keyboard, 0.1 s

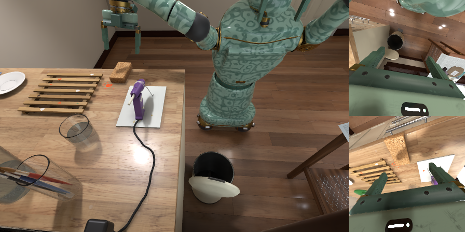R -218 347 612, -16 93 -34, 98 11 -16, 110. L 336 264 617, 0 100 0, 100 0 -8, 110. Camera 1381, -4 78 62, 100 5 0

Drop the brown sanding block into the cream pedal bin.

R> a6 f3 w8 l2
